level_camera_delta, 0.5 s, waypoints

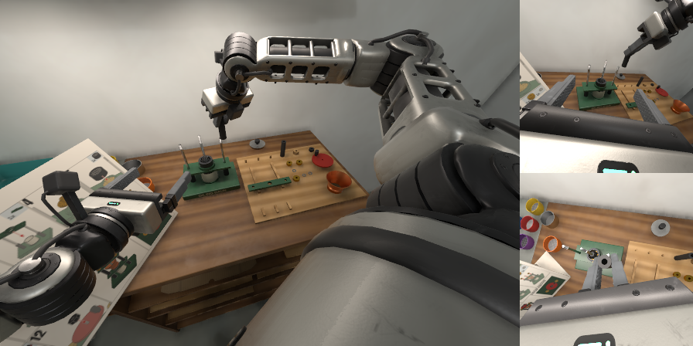R -111 246 469, -37 82 44, 77 0 63, 18. L -208 260 260, 10 17 98, 99 0 -10, 106. Base. Head -44 44. Camera 501, 0 69 72, 100 0 0

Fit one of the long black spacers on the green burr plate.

R486512518500500500482 L500500500 B500500500
